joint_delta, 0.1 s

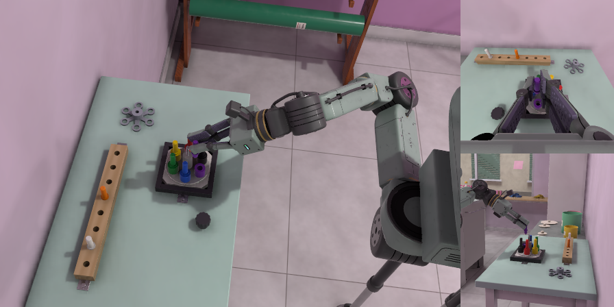R joints 90 90 -54 137 78 -73 -135, 677 -103 148, 83 7 -55, 9 -100 1, 11. Torso joints 545. Base. Camera 558 535 1054, 4 -57 -82, -98 -17 7

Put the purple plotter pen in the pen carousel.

R526463474530485509484497 B500500500
